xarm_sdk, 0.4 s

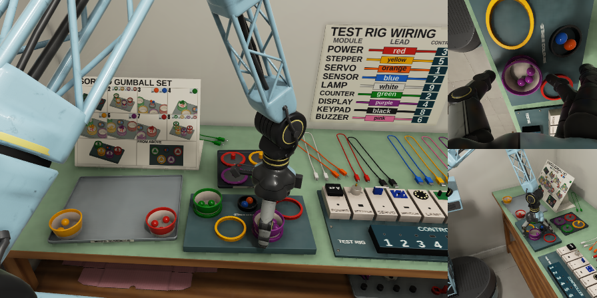R 584 -306 63, 0 0 -100, 98 -19 0, 105, tips 0 -68 177, 30 113 166, 0 60 178, -30 115 165. Camera -47 -240 679, 84 7 -54, 9 -100 1
arm.set_servo_cartesian([583.5, -306.4, 63.0, 180.0, -0.2, 79.3])
arm.set_gripper_position(586)
arm.move_thumb(0.0, -68.1, 177.1)
arm.move_index(30.3, 113.1, 165.7)
arm.move_middle(0.0, 60.2, 178.4)
arm.move_ring(-30.3, 115.0, 164.9)

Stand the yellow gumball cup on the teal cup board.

arm.set_servo_cartesian([583.1, -297.9, 89.8, 180.0, -0.2, 79.3])
arm.set_gripper_position(570)
arm.move_thumb(0.0, -63.3, 176.4)
arm.move_index(30.3, 123.5, 157.4)
arm.move_middle(0.0, 59.4, 178.4)
arm.move_ring(-30.3, 125.0, 156.5)
